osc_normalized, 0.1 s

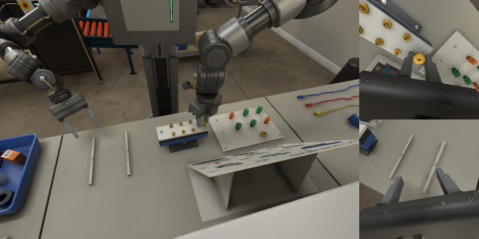R 469 -249 915, 53 55 -65, 71 -71 -1, 72. L 455 190 925, 0 1 -100, -58 81 0, 25. Camera 867 92 1429, -64 2 -76, 2 100 0

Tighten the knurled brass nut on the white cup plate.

[0.000, 0.000, 0.000, 0.000, 0.000, 0.000, -0.31, 0.002, -0.002, -0.001, 0.001, -0.005, -0.026, 0.37]
